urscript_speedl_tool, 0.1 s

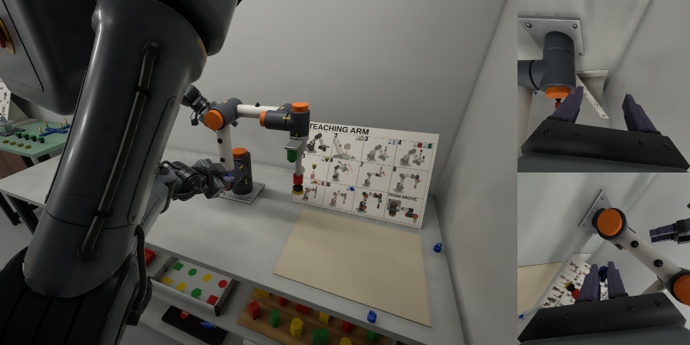R -112 387 641, 33 47 82, -57 -59 57, 17. L -131 367 981, 75 65 -13, 39 -27 88, 72. Base. Camera 585, -2 51 86, 100 5 0

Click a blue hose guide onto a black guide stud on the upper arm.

speedl(in_tool([-0.021, 0.209, 0.049, -0.70, -0.75, 0.17]), a=5) # right
rq_move(255) # right
speedl(in_tool([0.000, 0.000, 0.000, 0.00, 0.00, 0.00]), a=5) # left
rq_move(61) # left
set_base([0.000, 0.000, 0.00])
